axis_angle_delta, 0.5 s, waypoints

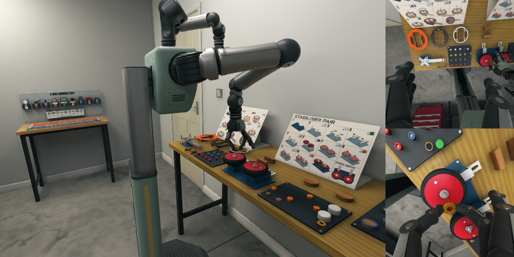R 360 -106 139, 6 -2 -100, 94 -32 6, 20, tips 0 -20 144, 23 78 145, 0 18 146, -23 78 145. L 431 226 528, 0 0 -100, 0 -100 0, 126, tips 0 76 145, 23 -74 147, 0 -74 147, -23 -74 147. Base. Camera -208 -980 495, 34 91 -24, 93 -36 -3

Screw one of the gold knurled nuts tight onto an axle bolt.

right position: -0.6 1.3 -0.5; rotation: 0.02 0.09 1.00 5.2; gripper: 0.5; thumb: 0.0 1.0 -0.4; index: 0.0 0.1 -0.1; middle: 0.0 -1.6 -0.6; ring: 0.0 0.0 0.0
left position: 0.0 0.0 0.0; rotation: -0.13 -0.99 0.00 0.1
base: 0.0 0.0 0.0
